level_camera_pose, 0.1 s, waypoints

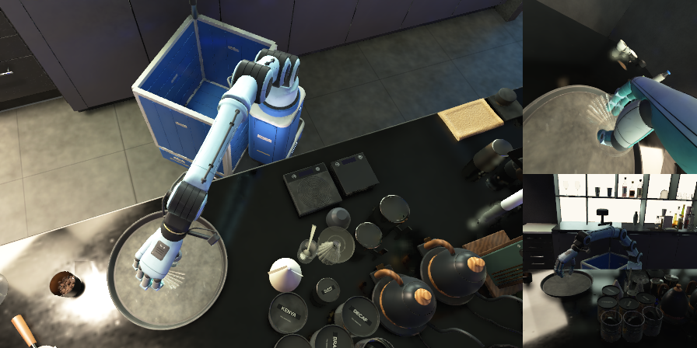R -222 1021 199, -12 99 -4, -54 -10 -84, 42, tips 18 25 148, 25 84 149, 4 85 149, -15 78 145, -33 80 130. Camera 1120, 3 90 44, 100 -4 0
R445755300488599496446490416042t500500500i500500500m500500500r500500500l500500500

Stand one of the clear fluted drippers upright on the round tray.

R442754296509598481440490420028t501518496i500488497m500493498l500501500
